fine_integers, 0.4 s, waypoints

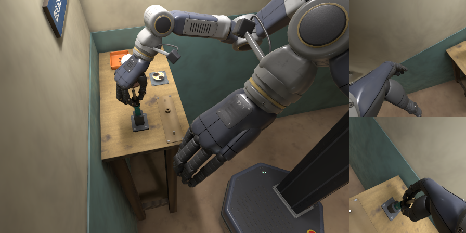R 544 -370 120, -1 0 -100, 98 22 0, 16, tips 14 30 124, 24 59 125, 6 62 125, -10 43 56, -22 42 51. L 492 -50 274, 0 0 -100, -100 0 0, 96, tips 15 12 123, 21 -106 124, 4 -106 125, -13 -107 122, -28 -104 102. Base. Camera 628 101 619, -26 -57 -78, -91 42 0
54412,-37033,12022,-19613,-24479,36,1609,1413,2954,12421,2375,5890,12548,612,6236,12512,-1002,4259,5587,-2188,4200,5097,49162,-4989,27409,22215,-22208,-45,9600,1505,1199,12309,2109,-10567,12423,400,-10621,12529,-1254,-10689,12155,-2815,-10438,10221,0,0,0

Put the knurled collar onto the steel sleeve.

54498,-37095,11877,-28108,-13971,-28,143,1630,3981,12149,2332,5383,12397,665,5740,12362,-1019,4281,5565,-2151,4200,5091,49158,-5032,27400,22220,-22216,-37,9600,1505,1199,12309,2109,-10567,12423,399,-10621,12529,-1254,-10689,12155,-2815,-10438,10221,5,4,-1
